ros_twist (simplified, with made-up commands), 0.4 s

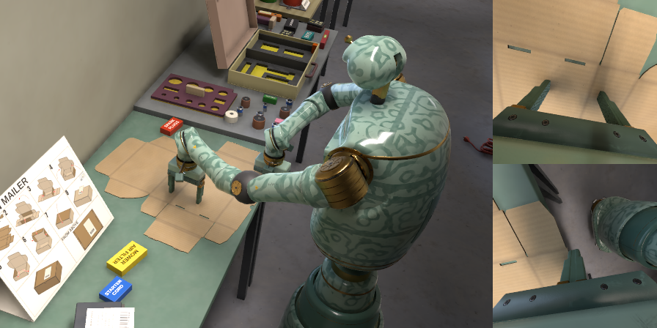R 344 -132 808, -1 0 -100, -100 1 1, 0. L 564 46 815, 0 1 -100, 100 -1 0, 90. Base. Camera -122 1382 2115, 27 -74 -61, -90 -42 11

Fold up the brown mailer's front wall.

right_twist: {linear: {x: 0.015, y: 0.000, z: 0.038}, angular: {x: 0.00, y: 0.00, z: 0.00}}
right_gripper: {position: 0.000}
left_twist: {linear: {x: 0.001, y: 0.000, z: -0.001}, angular: {x: 0.00, y: 0.00, z: 0.00}}
left_gripper: {position: 0.090}
cmd_vel: {linear: {x: 0.000, y: 0.000}, angular: {z: 0.000}}
